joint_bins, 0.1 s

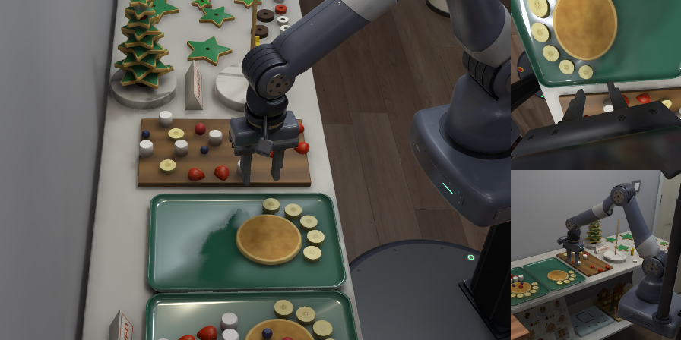R joints -2 40 83 0 57 -82, 535 21 66, 0 0 -100, 100 -9 0, 43. Torso joints 505. Base. Camera 987 1022 1081, -30 -68 -68, -93 36 5

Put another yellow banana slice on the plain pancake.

135 132 120 128 132 128 100 128 128 128 128
